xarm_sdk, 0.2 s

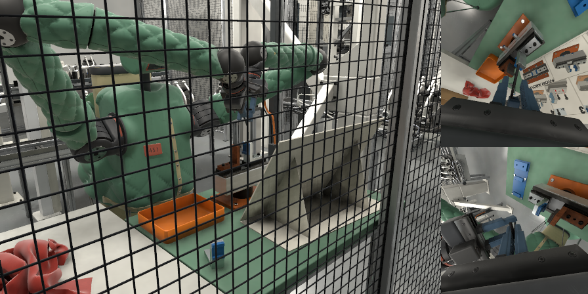R 489 89 1100, -35 62 -70, 33 -62 -71, 4. L 468 114 1077, 21 -39 -90, 87 49 -1, 25. Camera 1281 -689 1310, -73 63 -28, 66 75 -2
right.set_servo_cartesian([488.5, 89.4, 1100.4, -134.7, 0.7, 28.7])
right.set_gripper_position(35)
left.set_servo_cartesian([467.7, 114.0, 1076.5, -179.6, 26.5, 119.5])
left.set_gripper_position(197)

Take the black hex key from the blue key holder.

right.set_servo_cartesian([488.4, 89.3, 1100.3, -134.7, 0.6, 28.7])
right.set_gripper_position(2)
left.set_servo_cartesian([466.1, 117.3, 1084.1, -179.7, 26.5, 119.5])
